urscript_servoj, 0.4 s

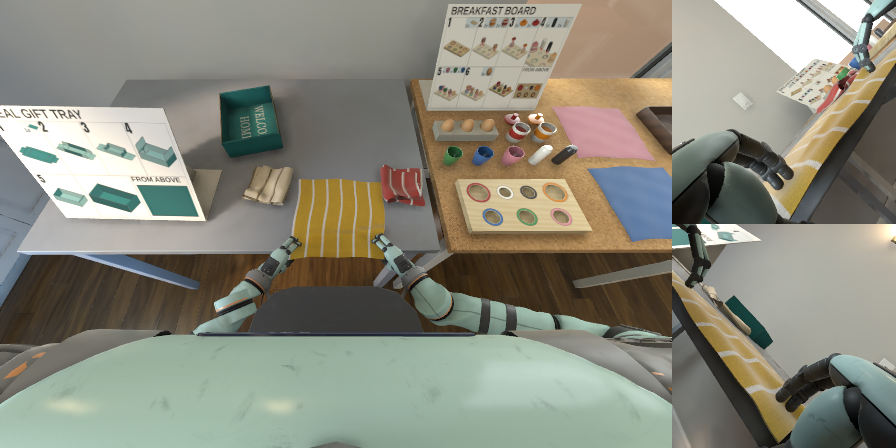R joints 5 52 -69 116 -62 -46 119, 302 -123 793, 53 31 -79, 68 39 61, 44, tips 13 12 104, 17 68 105, 4 69 105. L joints -24 27 -31 116 -15 -3 25, 294 118 795, 54 -31 -79, -68 39 -62, 41, tips 13 -13 105, 18 -66 105, 4 -66 105. Torso joints 295. Base. Head 0 60. Camera 93 0 1402, 43 0 -90, 0 -100 0
servoj([0.0949, 0.9119, -1.1984, 2.0328, -1.0885, -0.7951, 2.0739]) # right
rq_move(116) # right
set_thumb([0.013, 0.012, 0.104]) # right
set_index([0.017, 0.068, 0.105]) # right
set_middle([0.004, 0.069, 0.105]) # right
servoj([-0.4253, 0.4738, -0.5357, 2.0240, -0.2682, -0.0527, 0.4410]) # left
rq_move(126) # left
set_thumb([0.013, -0.013, 0.105]) # left
set_index([0.018, -0.066, 0.105]) # left
set_middle([0.004, -0.066, 0.105]) # left
set_torso([0.295])
set_base([0.000, 0.000, 0.0000])
set_head([0.0004, 1.0518])

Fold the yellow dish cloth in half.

servoj([0.0934, 0.9101, -1.1978, 2.0508, -1.0642, -0.8005, 2.0451]) # right
rq_move(199) # right
set_thumb([0.014, 0.032, 0.100]) # right
set_index([0.018, 0.053, 0.103]) # right
set_middle([0.004, 0.060, 0.104]) # right
servoj([-0.4177, 0.4741, -0.5404, 2.0365, -0.2606, -0.0755, 0.4466]) # left
rq_move(197) # left
set_thumb([0.014, -0.031, 0.101]) # left
set_index([0.017, -0.052, 0.103]) # left
set_middle([0.004, -0.058, 0.104]) # left
set_base([0.000, 0.000, -0.0001])
